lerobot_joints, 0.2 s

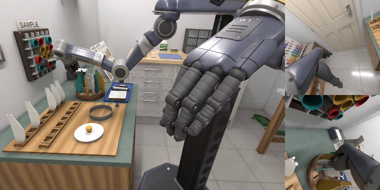R joints 28 47 -7 58 -40 -100 51, 478 -541 139, -32 -7 -95, 1 -100 7, 0, tips 15 40 125, 16 54 126, 7 45 63, -10 43 56, -22 41 51. L joints 86 80 -49 127 83 -99 33, 361 311 359, 0 0 -100, -100 0 0, 96, tips 15 12 123, 21 -106 124, 4 -106 125, -13 -107 122, -28 -104 102. Torso joints 651. Base. Camera 537 449 485, -43 -79 -44, -89 46 5
{"right_j1.pos": 28.0, "right_j2.pos": 47.4, "right_j3.pos": -6.7, "right_j4.pos": 58.4, "right_j5.pos": -40.1, "right_j6.pos": -100.1, "right_j7.pos": 51.1, "right_grip.pos": 0, "right_thumb_x.pos": 15.1, "right_thumb_y.pos": 40.3, "right_thumb_z.pos": 124.8, "right_index_x.pos": 16.3, "right_index_y.pos": 53.5, "right_index_z.pos": 125.9, "right_middle_x.pos": 6.5, "right_middle_y.pos": 45.3, "right_middle_z.pos": 62.9, "right_ring_x.pos": -10.0, "right_ring_y.pos": 43.2, "right_ring_z.pos": 55.9, "right_little_x.pos": -21.9, "right_little_y.pos": 41.5, "right_little_z.pos": 51.3, "left_j1.pos": 86.3, "left_j2.pos": 79.5, "left_j3.pos": -49.0, "left_j4.pos": 127.0, "left_j5.pos": 83.5, "left_j6.pos": -98.9, "left_j7.pos": 32.8, "left_grip.pos": 100, "left_thumb_x.pos": 15.1, "left_thumb_y.pos": 12.0, "left_thumb_z.pos": 123.1, "left_index_x.pos": 21.1, "left_index_y.pos": -105.7, "left_index_z.pos": 124.2, "left_middle_x.pos": 4.0, "left_middle_y.pos": -106.2, "left_middle_z.pos": 125.3, "left_ring_x.pos": -12.5, "left_ring_y.pos": -106.9, "left_ring_z.pos": 121.5, "left_little_x.pos": -28.1, "left_little_y.pos": -104.4, "left_little_z.pos": 102.2, "t1.pos": 650.9, "forward.pos": 0.0, "left.pos": 0.0, "turn_left.pos": 0.0}

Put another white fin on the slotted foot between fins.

{"right_j1.pos": 29.0, "right_j2.pos": 46.2, "right_j3.pos": -8.3, "right_j4.pos": 59.4, "right_j5.pos": -39.0, "right_j6.pos": -99.7, "right_j7.pos": 52.2, "right_grip.pos": 0, "right_thumb_x.pos": 16.5, "right_thumb_y.pos": 49.4, "right_thumb_z.pos": 121.8, "right_index_x.pos": 17.6, "right_index_y.pos": 43.9, "right_index_z.pos": 122.6, "right_middle_x.pos": 6.5, "right_middle_y.pos": 44.6, "right_middle_z.pos": 62.4, "right_ring_x.pos": -10.2, "right_ring_y.pos": 43.4, "right_ring_z.pos": 55.7, "right_little_x.pos": -21.4, "right_little_y.pos": 41.0, "right_little_z.pos": 51.6, "left_j1.pos": 86.4, "left_j2.pos": 79.4, "left_j3.pos": -49.2, "left_j4.pos": 127.1, "left_j5.pos": 83.3, "left_j6.pos": -98.8, "left_j7.pos": 32.7, "left_grip.pos": 100, "left_thumb_x.pos": 15.1, "left_thumb_y.pos": 12.0, "left_thumb_z.pos": 123.1, "left_index_x.pos": 21.1, "left_index_y.pos": -105.7, "left_index_z.pos": 124.2, "left_middle_x.pos": 4.0, "left_middle_y.pos": -106.2, "left_middle_z.pos": 125.3, "left_ring_x.pos": -12.5, "left_ring_y.pos": -106.9, "left_ring_z.pos": 121.5, "left_little_x.pos": -28.1, "left_little_y.pos": -104.4, "left_little_z.pos": 102.2, "t1.pos": 651.8, "forward.pos": -0.1, "left.pos": -0.1, "turn_left.pos": 0.0}
